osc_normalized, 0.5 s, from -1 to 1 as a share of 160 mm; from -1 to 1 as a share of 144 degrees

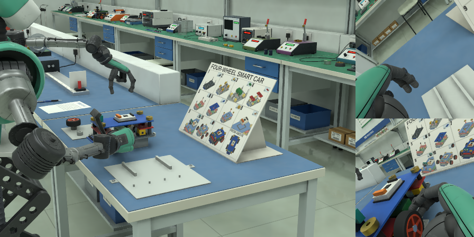R 405 -73 62, 6 93 -36, 99 -1 14, 50, tips 12 9 124, 24 73 124, 6 74 124, -11 43 56, -22 41 51. L 567 298 140, 0 0 -100, -100 1 0, 66, tips 15 -6 124, 23 -88 126, 6 -87 126, -10 -40 66, -21 -39 60. Base. Camera -135 -1624 583, 43 86 -27, 89 -45 -1

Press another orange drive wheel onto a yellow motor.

[-0.028, -0.044, -0.014, 0.016, -0.012, -0.001, 0.27, 0.000, 0.000, 0.000, 0.000, 0.000, 0.000, 0.000, 0.000, 0.000, 0.000, 0.000, 0.000, 0.000, 0.000, 0.000, 0.000, 0.000, 0.000, 0.000, 0.000, 0.000, -0.39, 0.000, 0.000, 0.000, 0.000, 0.000, 0.000, 0.000, 0.000, 0.000, 0.000, 0.000, 0.000, 0.000, 0.000, 0.000, -0.001, -0.002, 0.000]
